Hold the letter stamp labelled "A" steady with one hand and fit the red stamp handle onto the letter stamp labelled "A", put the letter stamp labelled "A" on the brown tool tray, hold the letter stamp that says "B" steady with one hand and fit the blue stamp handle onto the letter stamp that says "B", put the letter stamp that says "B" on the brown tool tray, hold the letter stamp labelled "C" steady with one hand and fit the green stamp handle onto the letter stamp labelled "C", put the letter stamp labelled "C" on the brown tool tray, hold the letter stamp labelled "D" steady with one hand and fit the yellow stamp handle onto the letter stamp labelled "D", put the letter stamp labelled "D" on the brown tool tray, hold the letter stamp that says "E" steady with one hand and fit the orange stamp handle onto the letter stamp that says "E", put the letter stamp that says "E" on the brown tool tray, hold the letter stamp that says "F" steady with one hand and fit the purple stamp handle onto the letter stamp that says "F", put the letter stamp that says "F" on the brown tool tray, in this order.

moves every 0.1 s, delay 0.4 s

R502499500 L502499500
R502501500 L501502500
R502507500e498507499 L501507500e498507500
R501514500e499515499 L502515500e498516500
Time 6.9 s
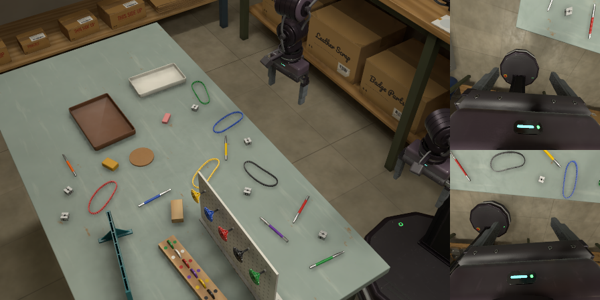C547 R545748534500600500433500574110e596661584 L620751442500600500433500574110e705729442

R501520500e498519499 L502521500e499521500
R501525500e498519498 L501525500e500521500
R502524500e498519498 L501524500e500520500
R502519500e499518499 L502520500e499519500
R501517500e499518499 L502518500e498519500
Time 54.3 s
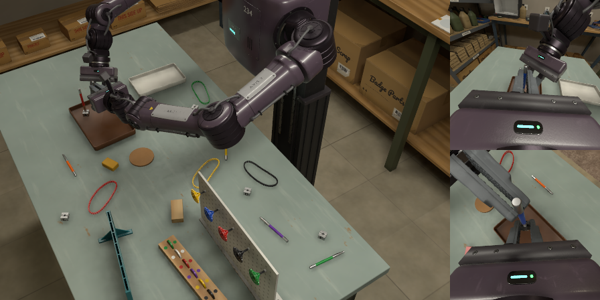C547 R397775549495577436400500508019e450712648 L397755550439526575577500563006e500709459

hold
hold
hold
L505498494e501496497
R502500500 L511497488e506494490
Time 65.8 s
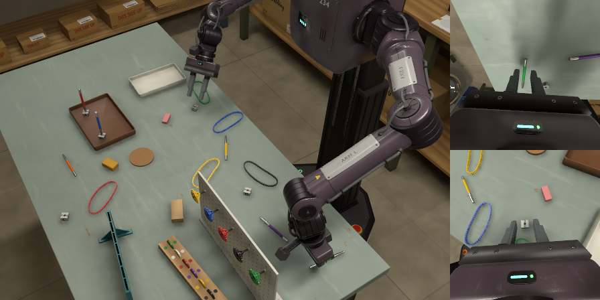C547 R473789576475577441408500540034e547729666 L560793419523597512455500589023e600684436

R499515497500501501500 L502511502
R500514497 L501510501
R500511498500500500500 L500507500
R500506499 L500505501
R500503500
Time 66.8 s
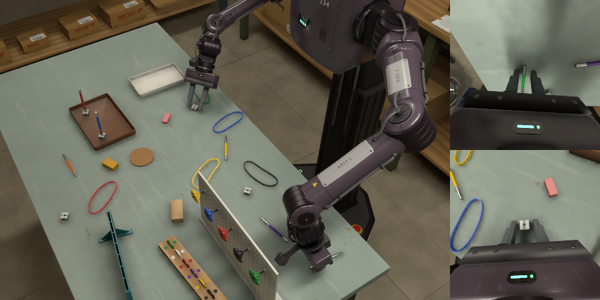C547 R472799574474577441409500540034e547733663 L561801420523597512456500590024e598688436

hold
hold
hold
hold
hold
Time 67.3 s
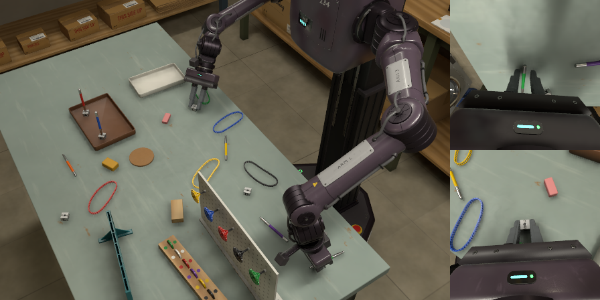C547 R472799574474577441409500540020e547733663 L561801420523597511456500590014e598688436

R500494499 L501495501
R498488496500499500500 L499488504501501501500
R494483486500495500500 L491479512504503503500
R490482475500492500500 L484473521506505505500
R483483462500488500500 L474470532509508509500e507487499
R479485453500485500500 L467470540511511512500e506488499
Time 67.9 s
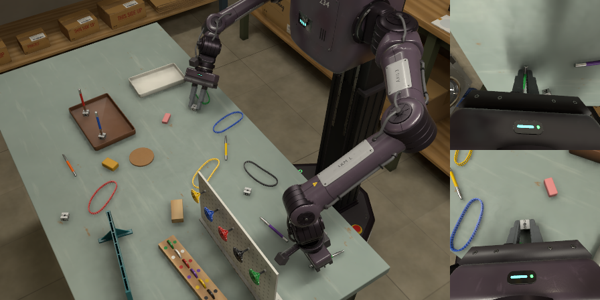C547 R472799574474577441409500540019e547733663 L561800420523597511456500590006e598688436

R479487455500486500500 L463472546512513513500e502494500
R483490460500488500500 L461474550513513515500e500495500
R489492472499491500500 L460475552513513517500
R494494483499494500500 L459475553512514519500
R498497493 L458478553511514519500
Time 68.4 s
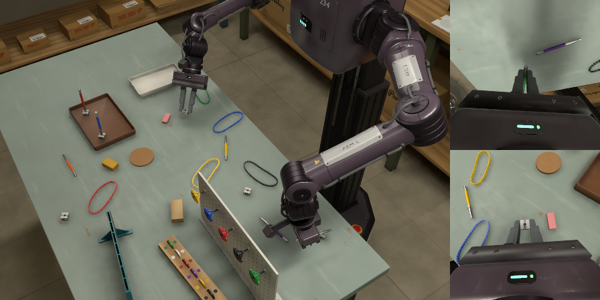C547 R464790557485577438403500523019e525737655 L549786434512597522469483593006e603682436

L457479553511513520500
R500500500 L457480554510512521500e490505500
L457481553509511522500e488506501
L456481553508511523500e484510501
R501499501 L456482553507510524500e481511502
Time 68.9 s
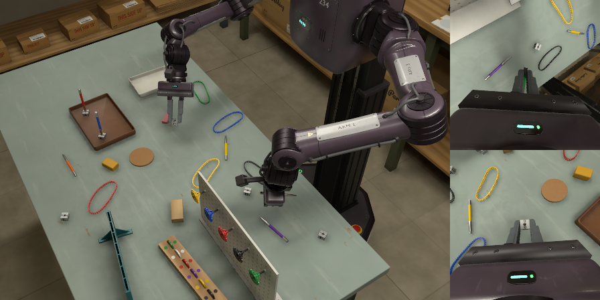C547 R458787543495577436400500508019e511739643 L526773461490590543503457590006e603681436

L456484553506509524500
L456485553506509525500
L457486552505508526500
L457487552504506526500e468522511
L456490553503505527500e465523515
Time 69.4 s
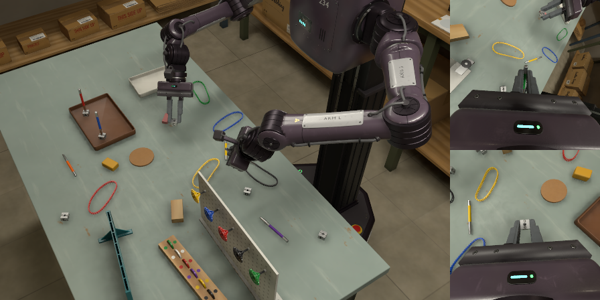C547 R458787543495577436400500509019e511739642 L500762494466570562546455577006e593687437

L457493552502504527500e463528520
L460497548502502524500e464529524
L464502543501501521500e466528527
L472506534501501515500e472524526
L480510525501500509500e478519523
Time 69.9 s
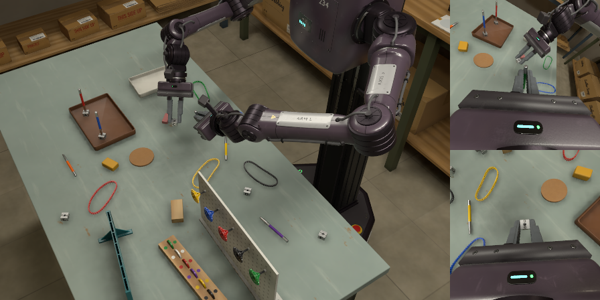C547 R458787543494576436400500509019e511739642 L477755520449547572571476566006e580696442

L488510515500499505500
L494510508
L498508503
L501505500
L501502499
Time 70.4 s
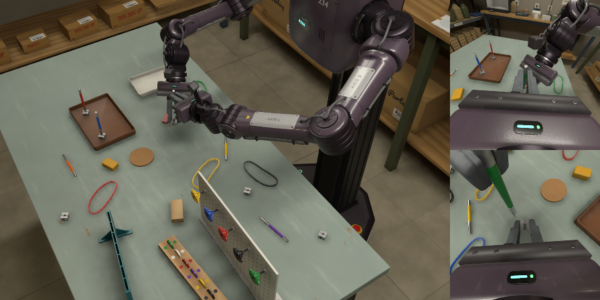C547 R457787543494576436400500509019e511739643 L459757542440526576578499563006e564709455

hold
hold
L502499500
hold
hold
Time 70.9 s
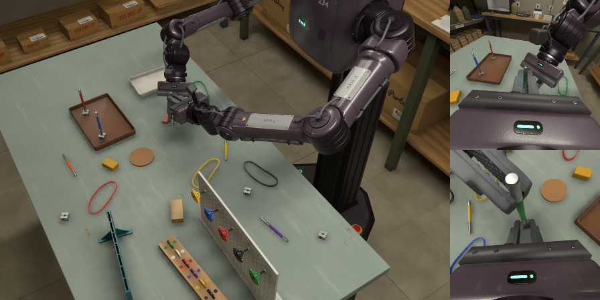C547 R458787543495576436400500509019e511739642 L457761544439526575577500563006e562712458

hold
hold
L502499499
R502499499
L502499499
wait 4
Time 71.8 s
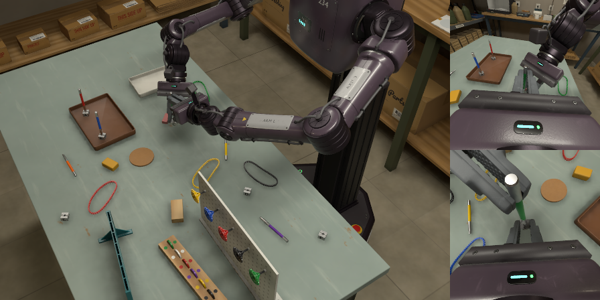C547 R458787543495576436400500509019e511739642 L458761544439526575577500563006e562712457

hold
L502500499
L502502499
L502504499
L502504500
L501503500
L501503500
L502503500
L502504499
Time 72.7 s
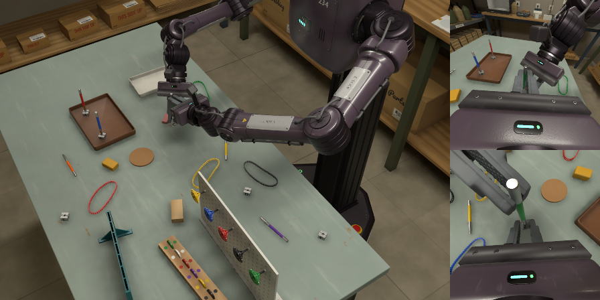C547 R458787543494576436400500509019e511739642 L458762544439526575577500563006e562712457

L501505499
L501506499
L501506500499500499500
L502506500
hold
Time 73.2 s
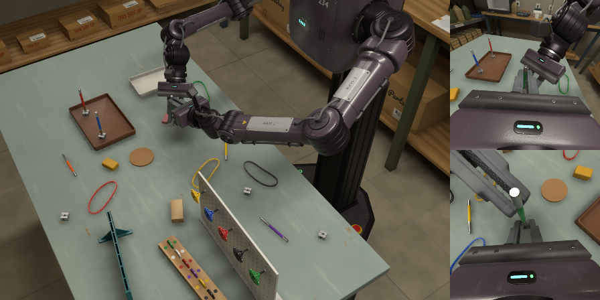C547 R458787543495577436400500509019e511739642 L458764544439525575578500563006e562713458

hold
hold
hold
hold
L502500500
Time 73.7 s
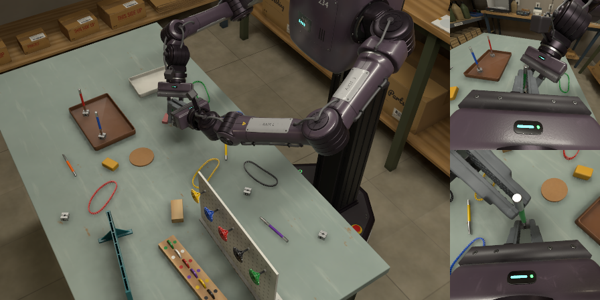C547 R458787543494577436400500509019e511739642 L458766544439526575578500563006e562714459

L502497500
L502496500
L502497500
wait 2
L501502500
L502506500
L502506499
hold
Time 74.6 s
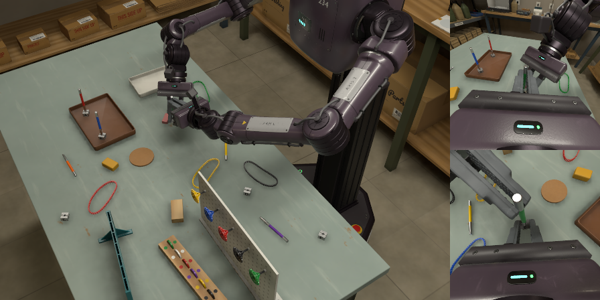C547 R458787543495576435400500509019e511739642 L458765544439526575578500563006e562714458

hold
hold
L502501499
L502498499499500500517
hold
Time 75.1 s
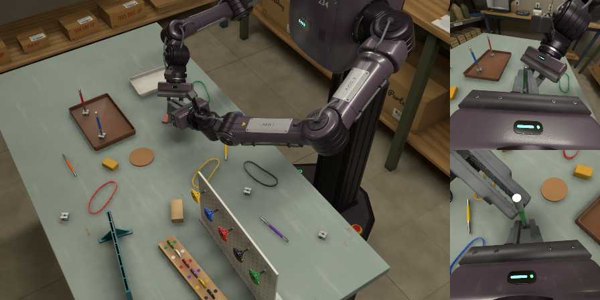C547 R458788543494577436400500509019e511739642 L458766544439526575578500563006e562714459

hold
hold
hold
hold
L505498495
R500499500 L509497491
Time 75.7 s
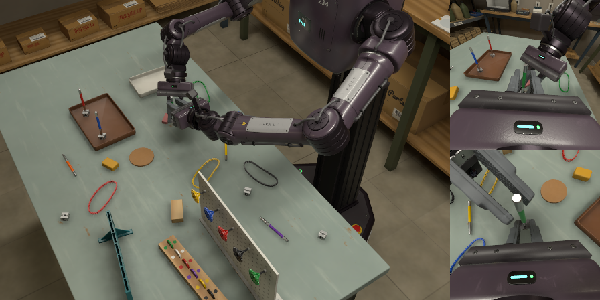C547 R458787542494576436400500509019e511739642 L458766544439526575578500563023e562714459

R493499501500503500500 L513496486
R482499502500507500500 L515496483e511493488
R467499504500513501500 L513496485
R453499507500518501500 L510497489
R443499509500522500500 L506499494
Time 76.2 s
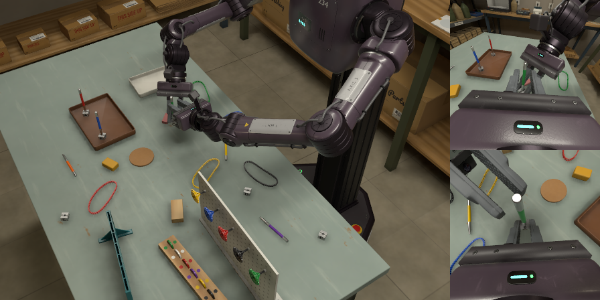C547 R457787543494576436400500509019e511739642 L460765541439526575578500563023e564713457

R436499510500524500500
R434500510500525501500
R434500511501526501500
R437499511501525501500
R440500510500524501500
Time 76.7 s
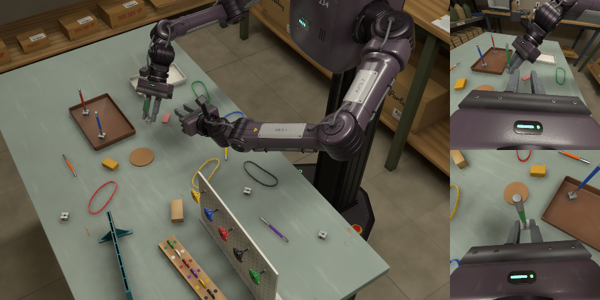C547 R429787547472577442410501544019e506739635 L465764535439526575578500563023e569711452

R449504508500521501500
R460508506501516501500
R475512503501510501500
R487514501500505501500
R495513500
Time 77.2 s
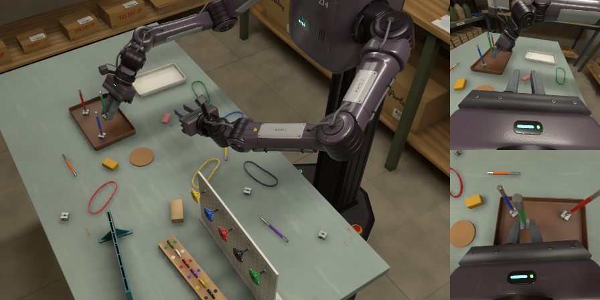C547 R394789552450577460438501579019e496737621 L465764535439526575578500563023e569711452

R499510499
R502506499
R502503499
hold
R502500500
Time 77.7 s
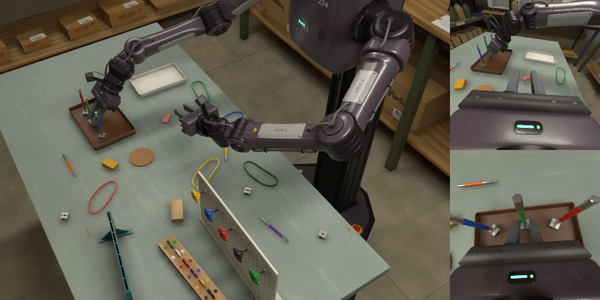C547 R386797553446576466447500584019e492735613 L465764535439526575578500563023e569711452

hold
hold
hold
R501498500500500500515
hold
hold
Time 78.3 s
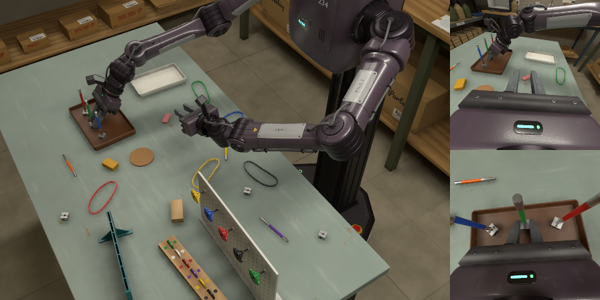C547 R386798553445576465446500584019e492735613 L465764535439526575578500563023e569711452

hold
hold
hold
hold
R502499500
hold
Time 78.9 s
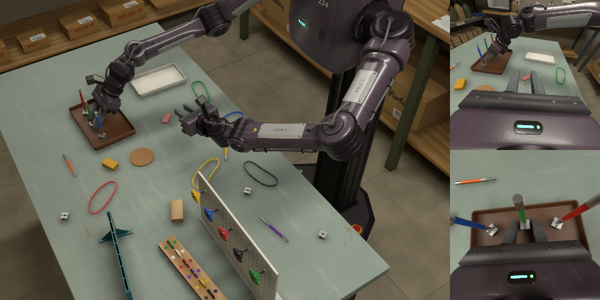C547 R386798553446576465446500584035e492735613 L465764535439526575578500563023e569711452

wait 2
R505494502 L508501494499498498512
R509488504 L515504486498495496500
R516481506501499500500 L525508475496492494500
R524476505502498499500 L534513466494490491500e531487480
R534474501504495498500 L541515459493488489500e537484480
R543475495507492496489 L545516455492486488500e542484482
R552479486511489494500 L547518453491486487500e544483485
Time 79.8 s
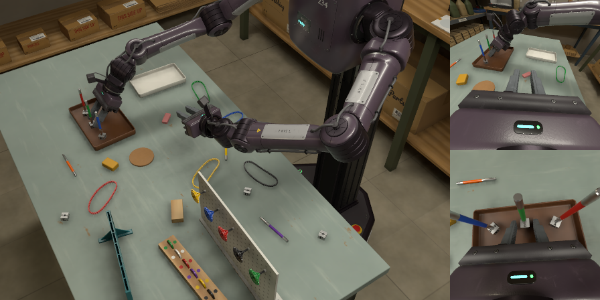C547 R387796554446576466447500584034e493736615 L467765532437529572575499566023e572710449

R559484480514486492500 L547518453492486487500e543483489
R562489477515484491500 L547518452492485488500
R560491477514485492500e493501469 L545517455492486488500
R546493481511488494500e480485486 L533513468494490491500
R530496488508491496500e467465507 L519508481496494494500
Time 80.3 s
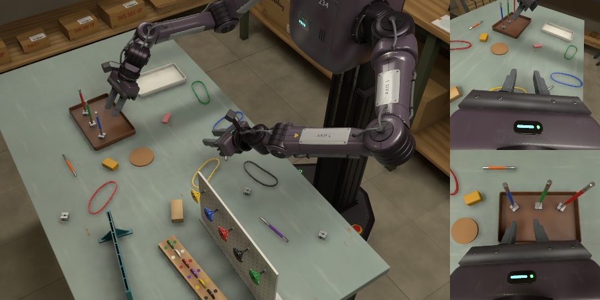C547 R407784552454583468437494577034e499739623 L490774509431552550557495582035e595702439

R523500495506494496500e465458512 L513507487497496495500
R523501497506495495500e471461506 L513506488497496496500
R524500495506494495500e476465498 L514506488497496497500
R529499491507493496500e477464491 L513507488498497497500
R536500489508491495500e477460483 L511509490498497497500
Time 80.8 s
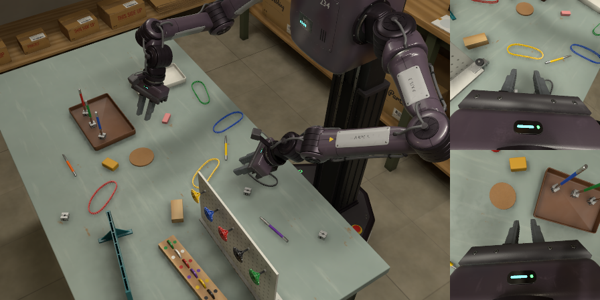C547 R436779541470593480418486556023e488729620 L510782488434570527536497593035e615695437

R540500488509490494500e480460474 L509509491498497497500
R545501486511489494500e484462463 L507508493499497498500
R554503482513487493500e488461449 L503507497
R560506481515485492500e496465438 L501505500
R561509481515484492500e506475432
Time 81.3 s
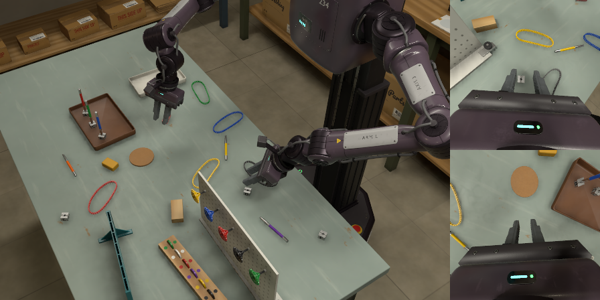C547 R450780536479597488411487544023e478713617 L516786482437575520530499595035e618695438

R558513481514485492500e515481431
R552516484513487492500e521486437 L500499501
R542516487510489494500e524490445
R529515492507492496500e521496462
R517513496504496498500e516498476
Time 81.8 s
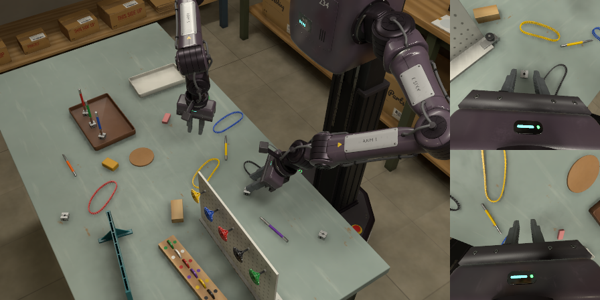C547 R479783526493599509402491517023e474694589 L518789480438576518528499596035e618695438

R507510499501498499500e509499486
R501505501
hold
R501499501
hold
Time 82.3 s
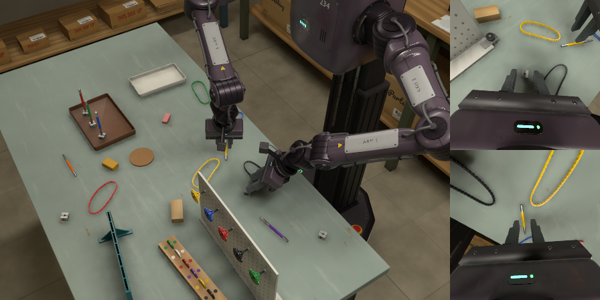C547 R500792519499596526400499498023e485689564 L518789480438576518528499596035e618695438

hold
hold
hold
hold
R500500502
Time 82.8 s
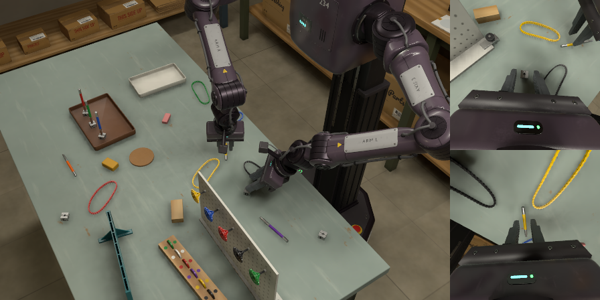C547 R500793519499597526400500498023e485688563 L518789480438576518528499596035e618695438

R499500503 L499499503
hold
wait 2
R501502501 L500503502
R501504501e504497494 L499507502499501500500
R502508501e505498493 L497510503
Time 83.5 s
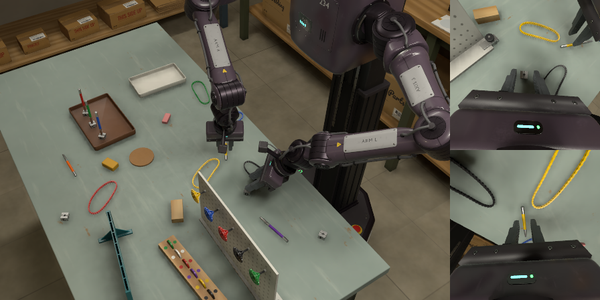C547 R499793520499597526400500498023e485689563 L517789481438576518528499596035e617695438

R501510500e505502493 L496513503
R501511501e504506495 L496515503
R500510501e504505495 L497514502500501500500
R501508501e503506497 L498511502
R501505501 L498506501
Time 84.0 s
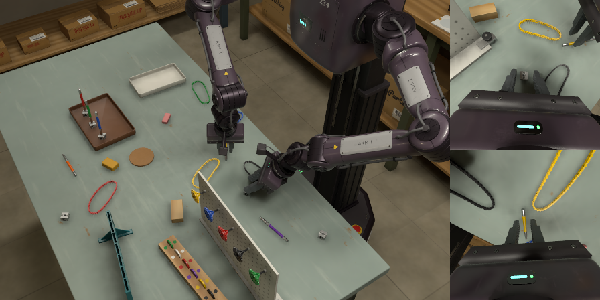C547 R500797519499597526400500497023e486688561 L516794482438576518528500596035e614698438

L500503502
R500500502
hold
R500500502500500500476 L500499501500500500465
hold
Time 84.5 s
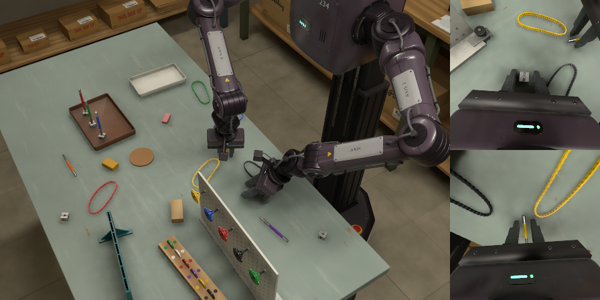C547 R500801519499597526400500498023e487691560 L515799482438576519529500596035e610701438

hold
hold
hold
hold
hold
hold
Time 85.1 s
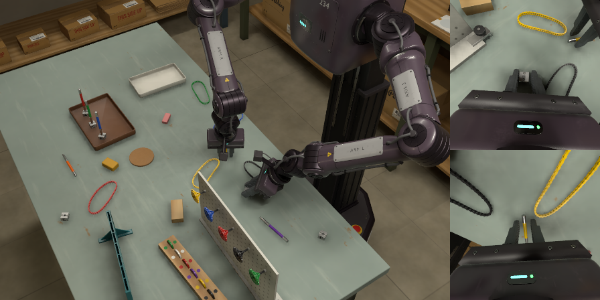C547 R500801519499597526400500498024e487691560 L515799482438576519529500596020e610701438

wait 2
R500495501 L500494501
R500489500498500500500 L497489502500501500500
R499483498493500499500 L489485506500505500500
R497478495487500499500 L479482511500510500500
R495475491480499499500 L467481516499515500500
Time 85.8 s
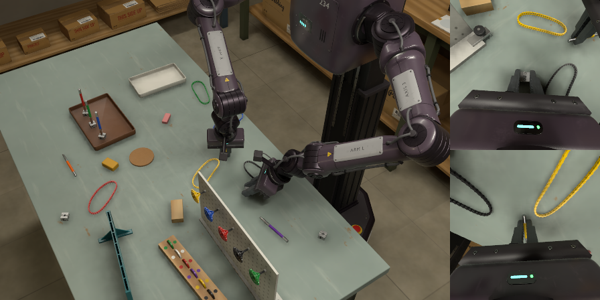C547 R500801519499597526400500498006e487691560 L515799482438576519529500596020e610701438

R494473487473499498500 L459483519499519500500e454495502
R493473485469499497500 L460486519500519500500e454493504
R493473484467499498500 L466489516500516500500
R494471483466499498500e489504566 L477493511500511500500
R495470483466498498500e496509564 L487495507500506500500
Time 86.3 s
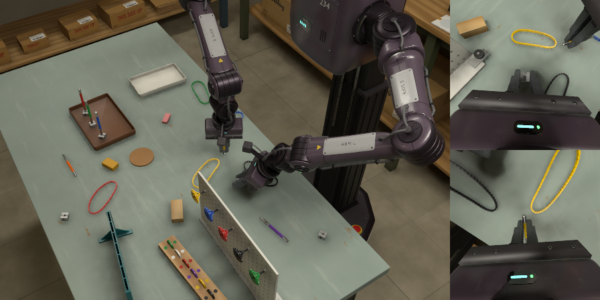C547 R498790515500600501400500497006e476682579 L503791487443576530546500589020e598698438

R495469484466498498500e502515560 L495497503500503500500e492501503
R494468485466499498500e506520552 Le495500502
R492469485466499498500e509523540
R492471486467499498500e509525528
R493476486472499499500e506522513
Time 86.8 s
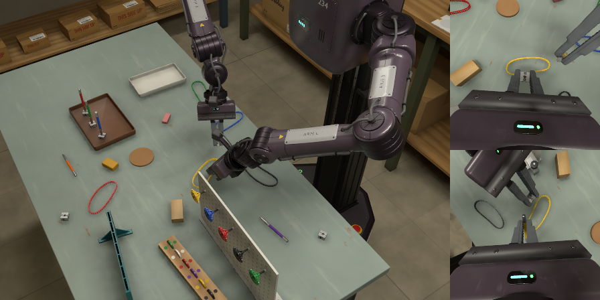C547 R494776507504585448400501494006e471683608 L489787493451577542565500576020e585697440

R496484485478499499500
R499495485485499499500
R501503487492500500500
R502506490496500500500
R502507494
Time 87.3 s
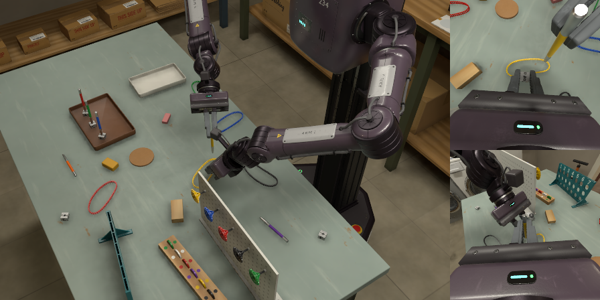C547 R490759499508540409400501492006e475694628 L489787493452577542565500576020e585696440

R502506498
R501503500
hold
hold
hold
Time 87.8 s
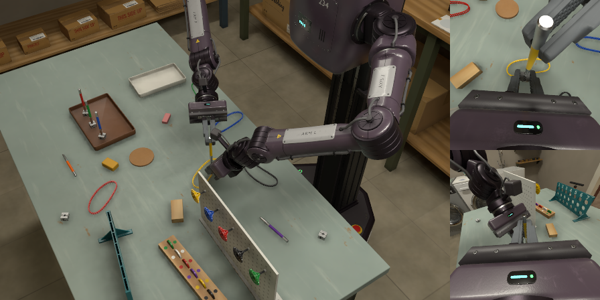C547 R490760492509526404400500491006e475701623 L489787493452577542565500576020e585696440

hold
hold
hold
hold
R501499500
L502500500
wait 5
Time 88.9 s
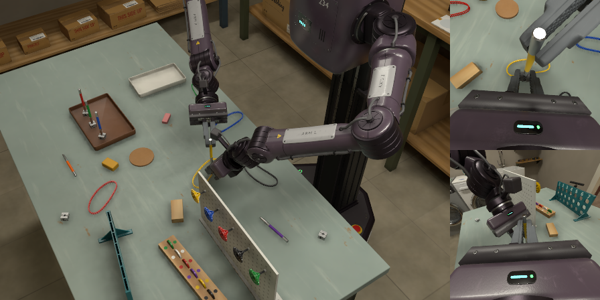C547 R490761492509526404400500491006e475702622 L489787493452577542565500576020e585696440

hold
R503501500
R504503499
R502504499
R501505500
R501504501
R501503501
R501504501
R501505501
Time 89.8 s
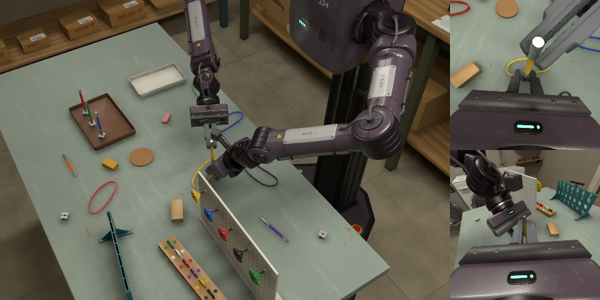C547 R490762491509526404400500491006e475703621 L489787493452577542565500576020e585697440

R501505501 L500498501
R501506501
R501506501
R501506501
hold
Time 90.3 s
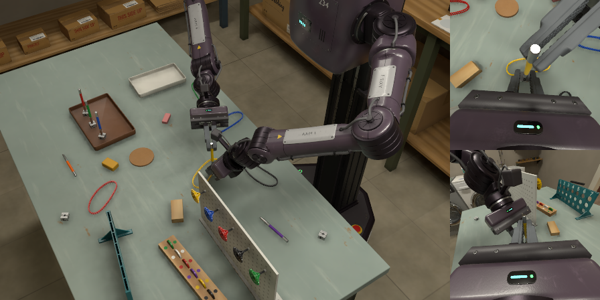C547 R490765491509525404400500491006e476705621 L489788493452577542565500576020e585697440

hold
R501500501
R501498501e498496497
R502497501
R502497500
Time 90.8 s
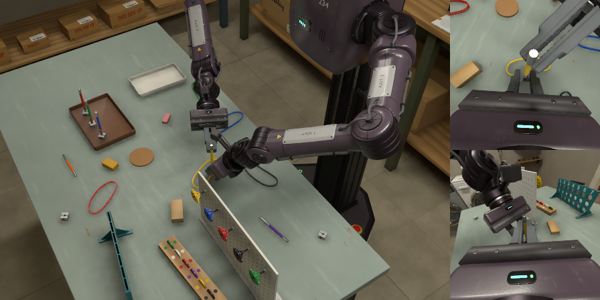C547 R490766491509525404400500491006e476706620 L489788493452577542565500576020e584697440

hold
R502499500
R502503501
R501507501
R501507501
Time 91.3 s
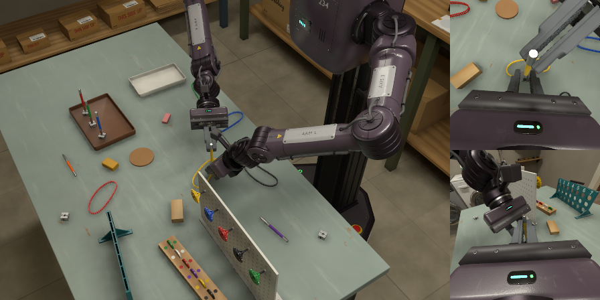C547 R490765491508526404400500491006e475704620 L489787493451576542565500576020e585697440

hold
hold
R501500501
R501498501501500500517
hold
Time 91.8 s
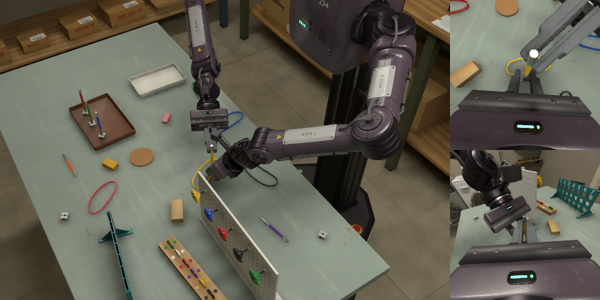C547 R490766491509525404400500491006e476705620 L489788493452577542565500576020e585697440

hold
hold
L502500500500500500500
L502500500
hold
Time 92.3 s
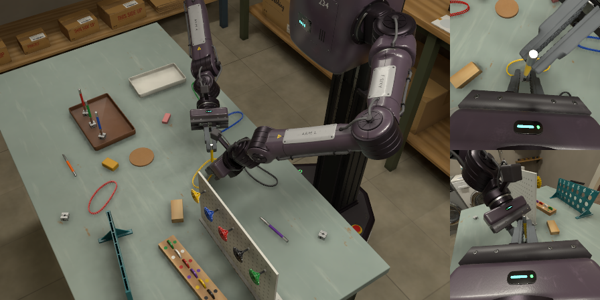C547 R490766491509526404400500491010e476705620 L489787493452577542565500576020e585697440

hold
R500498507 L501494500
R499497513 L501489500
R500496519 L501485501
R499496522 L501485501
R499497519 L501486501
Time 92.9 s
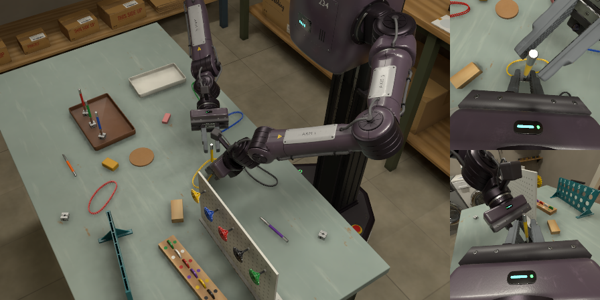C547 R490766492509526404400500491023e476705620 L489787493451576542566500576020e585697440

R500498514 L501487501
R500498507 L501492500
R501499502
hold
hold
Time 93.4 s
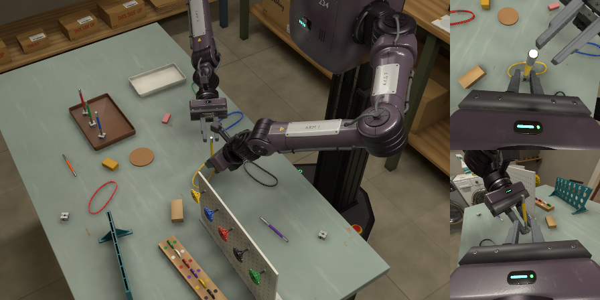C547 R490765501509526404400500491023e477702629 L489779493451576542565500576020e587694439

hold
B505496495
B513488487
B521480479
B528472472
B535466465
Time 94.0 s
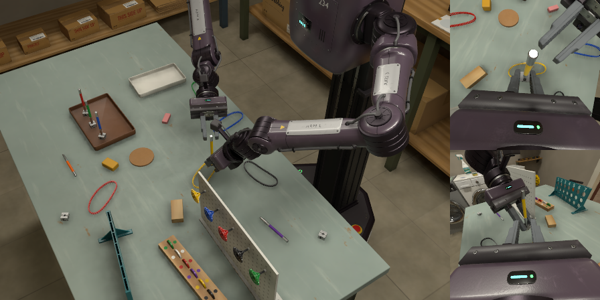C547 R489764503509526404400500491023e478702631 L489778493451576542566500575020e587693439

B540461459
B542458456
B543456456
L502498501 B543457456
B541460458
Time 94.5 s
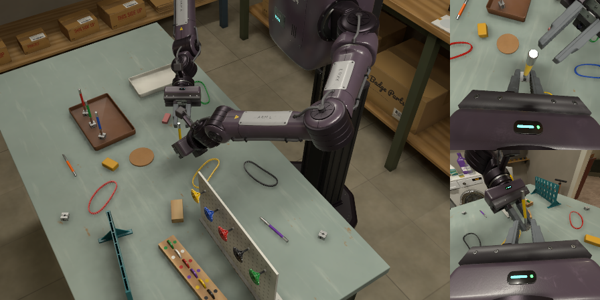C547 R463765518498526403400500502023e466702644 L461778509456576547573500568020e558693444

B537464462
B531469467
R503498499 B524475474
B517483483
B509492492
